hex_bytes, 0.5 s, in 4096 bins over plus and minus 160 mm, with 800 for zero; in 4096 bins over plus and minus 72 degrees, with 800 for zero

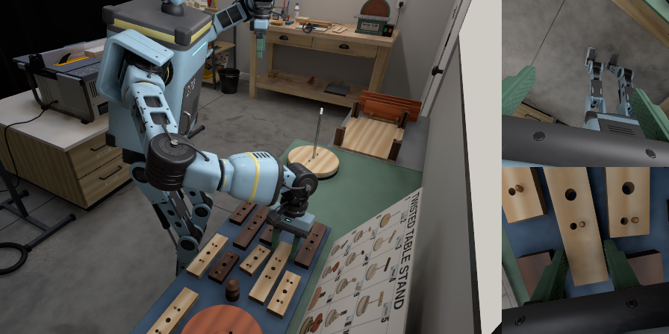R 105 661 563, -12 96 -23, -88 0 47, 43. L 49 336 1300, 1 100 0, -13 0 -99, 110. Base. Camera 687, 2 57 82, 100 -3 0

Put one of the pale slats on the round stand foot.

80F8017C1800800800FFF800800800800800800000800800800
